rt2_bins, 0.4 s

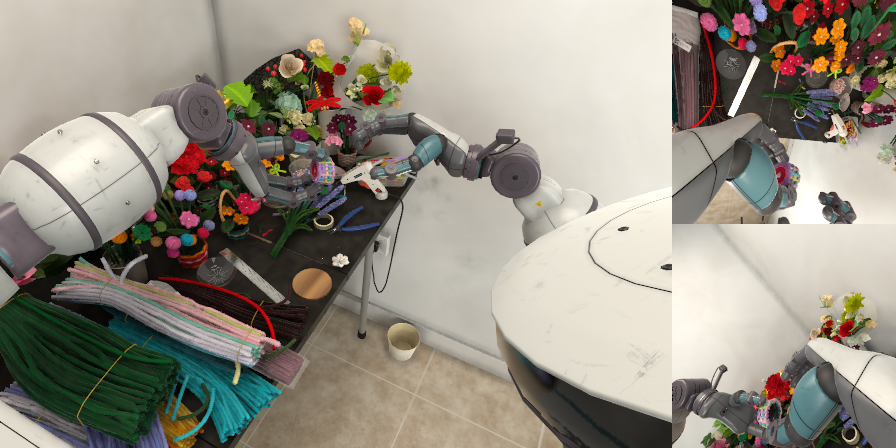R 740 -42 268, 1 98 -19, 98 3 19, 68, tips 22 14 153, 30 102 154, 6 102 155. L 755 59 245, 3 -98 -20, -6 -20 98, 37, tips 21 -30 153, 30 -87 154, 6 -88 155. Camera 89 227 750, 70 -22 -68, -29 -96 1

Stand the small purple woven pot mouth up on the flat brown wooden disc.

0 129 144 127 158 125 129 109 128 128 128 128 128 128 128 128 128 120 131 139 97 124 122 178 128 129 128 128 126 129 128 128 128
